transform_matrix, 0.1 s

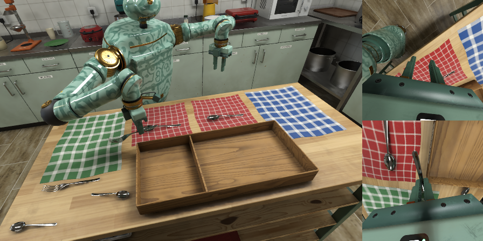R 400 -349 109, 0 0 -100, 92 -38 0, 8. L 430 209 160, 0 0 -100, 100 -3 0, 34. Base. Camera 896 -669 606, -51 58 -63, 78 62 -6
right matrix: 0.383 0.924 -0.004 0.400 0.924 -0.383 0.001 -0.349 -0.001 -0.004 -1.000 0.109; gripper: 0.008
left matrix: 0.026 1.000 -0.004 0.430 1.000 -0.026 -0.005 0.209 -0.005 -0.004 -1.000 0.160; gripper: 0.034
base: 0.000 0.000 0.000

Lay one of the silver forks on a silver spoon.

right matrix: 0.466 0.885 -0.003 0.398 0.885 -0.466 0.005 -0.299 0.003 -0.005 -1.000 0.103; gripper: 0.000
left matrix: 0.025 1.000 -0.004 0.430 1.000 -0.025 -0.003 0.209 -0.004 -0.004 -1.000 0.160
